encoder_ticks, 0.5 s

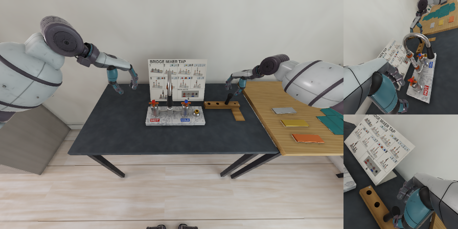R joints 90 62 -68 88 79 -52 0, 819 -405 934, 0 0 -100, 91 41 0, 46, tips 21 25 153, 33 91 155, 9 92 155. L joints 78 57 -37 120 77 -80 7, 645 212 1084, 0 0 -100, -71 70 0, 40, tips 21 -28 153, 34 -88 155, 9 -88 155. Torso joints 459. Base. Head 0 50. Camera 204 0 1413, 64 0 -77, 0 -100 0
3076,2752,1277,3048,2943,1451,2044,46,21,25,153,33,91,155,9,92,155,2930,2691,1628,3416,2924,1133,2129,40,21,-28,153,34,-88,155,9,-88,155,459,0,0,2048,2049,2616

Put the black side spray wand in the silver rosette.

3055,2746,1255,3032,2938,1495,2037,46,22,25,153,33,91,155,9,92,155,2931,2691,1628,3415,2924,1133,2129,40,21,-27,153,34,-88,155,9,-88,155,459,0,0,2048,2049,2616
